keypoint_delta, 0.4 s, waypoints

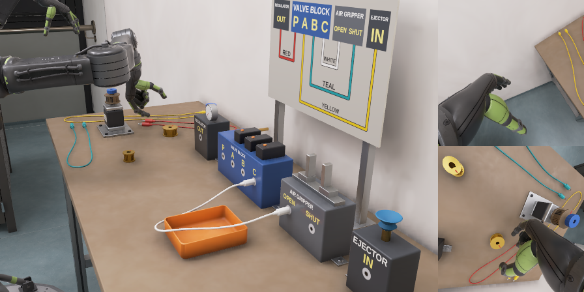R -203 404 1421, 74 64 20, -67 74 9, 46, tips 15 5 122, 15 88 123, 6 43 74, -10 40 66, -22 39 59. L -593 222 1784, 0 100 0, -82 0 -57, 96, tips 15 12 123, 21 -106 124, 4 -106 125, -13 -107 122, -28 -104 102. Base. Camera 508, 0 36 93, 100 0 0

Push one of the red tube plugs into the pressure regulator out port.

R509484538477544441472519488t500500500i500500500m500500499r500500500l500500500 B500500500
